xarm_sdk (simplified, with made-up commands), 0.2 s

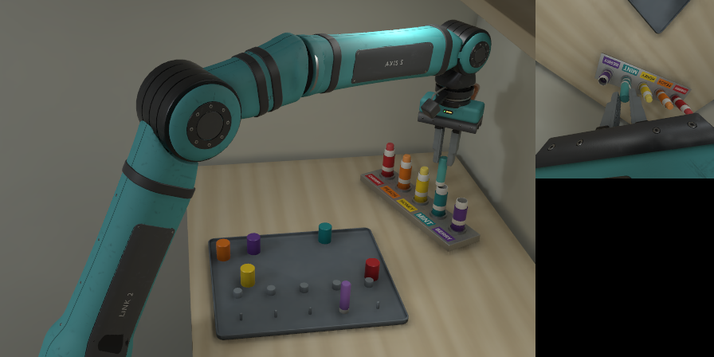R 683 538 165, 0 0 -100, -93 37 0, 16. Camera 486 -692 823, -10 86 -51, 99 12 0
arm.set_servo_cartesian([683.2, 537.8, 165.5, 179.9, -0.3, -111.6])
arm.set_gripper_position(124)

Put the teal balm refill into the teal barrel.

arm.set_servo_cartesian([691.2, 555.8, 159.6, 180.3, -0.2, -110.0])
arm.set_gripper_position(108)
